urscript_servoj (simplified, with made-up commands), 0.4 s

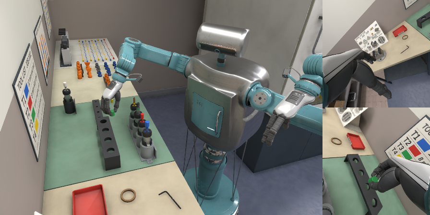R joints 122 49 -99 107 76 -68 53, 570 -195 1032, 1 0 -100, 98 18 1, 15, tips 16 32 124, 24 62 125, 6 62 125. L joints 38 90 32 120 102 -109 32, 339 411 1181, 0 0 -100, -100 0 0, 96, tips 15 12 123, 21 -106 124, 4 -106 125. Torso joints 234. Base. Camera 980 618 1604, -56 -65 -52, -77 63 4
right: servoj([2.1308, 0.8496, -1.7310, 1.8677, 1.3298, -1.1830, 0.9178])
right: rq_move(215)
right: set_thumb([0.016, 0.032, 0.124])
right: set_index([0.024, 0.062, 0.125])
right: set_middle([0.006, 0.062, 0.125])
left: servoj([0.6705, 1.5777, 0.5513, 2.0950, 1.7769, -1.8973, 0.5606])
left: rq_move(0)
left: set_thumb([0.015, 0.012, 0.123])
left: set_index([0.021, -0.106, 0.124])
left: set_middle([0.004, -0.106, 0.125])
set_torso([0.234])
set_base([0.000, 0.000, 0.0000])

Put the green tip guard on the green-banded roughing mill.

right: servoj([2.2665, 0.9473, -1.6420, 2.1195, 1.5010, -1.2926, 0.9143])
right: rq_move(254)
right: set_thumb([0.016, 0.042, 0.122])
right: set_index([0.023, 0.058, 0.124])
right: set_middle([0.006, 0.057, 0.123])
left: servoj([0.6699, 1.5733, 0.5501, 2.0982, 1.7730, -1.8985, 0.5612])
set_torso([0.235])
